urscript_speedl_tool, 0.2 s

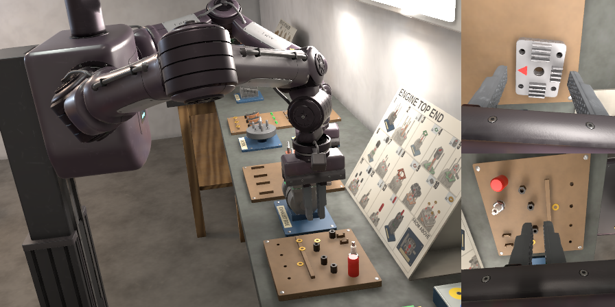R 111 502 894, 0 100 0, -100 0 -8, 12. L 177 595 1297, 0 100 0, 100 0 -5, 72. Base. Camera 630, -4 38 93, 99 11 0

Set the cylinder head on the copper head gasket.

speedl(in_tool([0.000, 0.000, 0.000, 0.00, 0.00, 0.00]), a=5) # right
rq_move(226) # right
speedl(in_tool([0.001, 0.001, 0.065, 0.00, 0.00, 0.00]), a=5) # left
rq_move(88) # left
set_base([0.000, 0.000, 0.00])
